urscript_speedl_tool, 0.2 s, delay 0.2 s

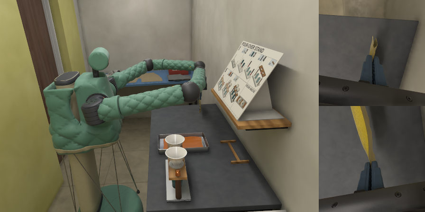R 280 636 1693, 1 100 0, 99 -1 -16, 2. L 313 638 1896, 0 100 0, 99 0 -16, 2. Base. Camera 1626, -2 38 93, 100 6 0

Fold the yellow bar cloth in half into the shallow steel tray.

speedl(in_tool([-0.178, -0.101, -0.009, -0.04, -0.03, 0.63]), a=5) # right
rq_move(255) # right
speedl(in_tool([-0.185, 0.031, -0.004, 0.00, -0.04, 0.64]), a=5) # left
rq_move(255) # left
set_base([0.000, 0.000, 0.00])
